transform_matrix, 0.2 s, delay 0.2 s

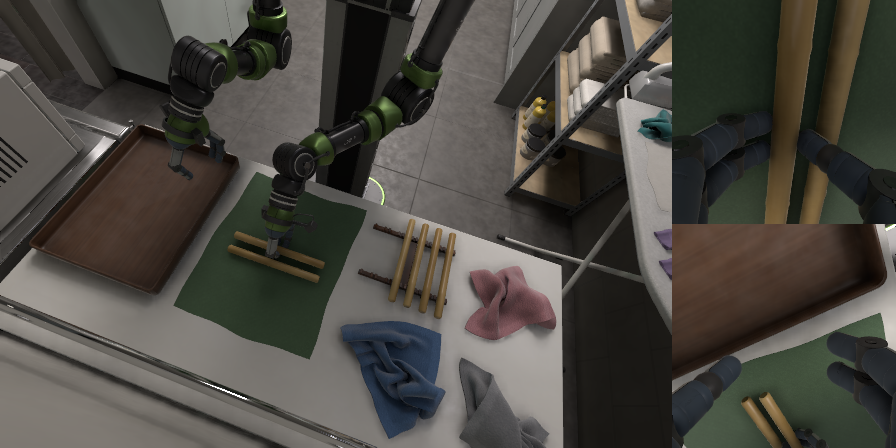R 482 -227 999, 0 0 -100, -94 35 0, 60, tips 0 -39 145, 12 38 147, -12 38 147. L 565 -4 876, 21 0 -98, 98 0 21, 16, tips 0 17 145, 12 -16 146, -12 -16 146. Base. Camera 864 177 1628, -48 -8 -87, -32 94 9
right matrix: -0.345 -0.939 -0.003 0.482 -0.939 0.345 0.000 -0.227 0.001 0.003 -1.000 0.999; gripper: 0.060; thumb: 0.000 -0.039 0.145; index: 0.012 0.038 0.147; middle: -0.012 0.038 0.147
left matrix: -0.005 0.978 0.208 0.565 1.000 0.004 0.001 -0.004 0.000 0.208 -0.978 0.876; gripper: 0.016; thumb: 0.000 0.017 0.145; index: 0.012 -0.016 0.146; middle: -0.012 -0.016 0.146
base: 0.000 0.000 0.000

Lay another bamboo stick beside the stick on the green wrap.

right index: 0.012 0.038 0.146; middle: -0.012 0.038 0.146
left matrix: 0.001 0.978 0.209 0.565 1.000 0.000 -0.003 -0.004 -0.003 0.209 -0.978 0.869; gripper: 0.001; thumb: 0.000 0.010 0.142; index: 0.012 -0.010 0.144; middle: -0.012 -0.010 0.144
